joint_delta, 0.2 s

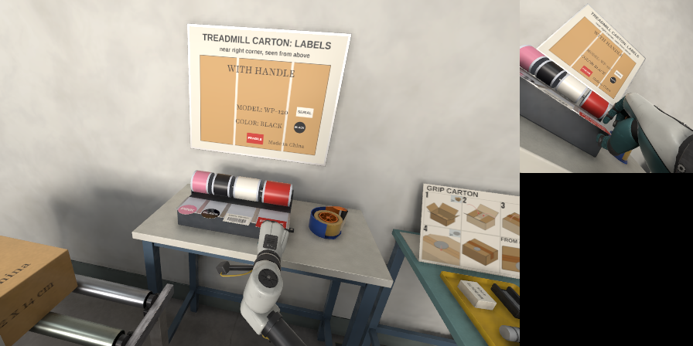R joints 12 33 101 -52 -58 76, 533 -516 89, 52 -66 -54, 34 -43 84, 11, tips 15 28 125, 15 64 125, 6 44 75, -10 40 66, -22 39 60. Torso joints 241. Base. Head -42 16. Camera 128 -67 526, 67 -64 -37, -66 -74 8

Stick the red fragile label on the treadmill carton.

R493526486513505524501t500500500i499501500m500500500r500500499l500500499 B500500500 E500500
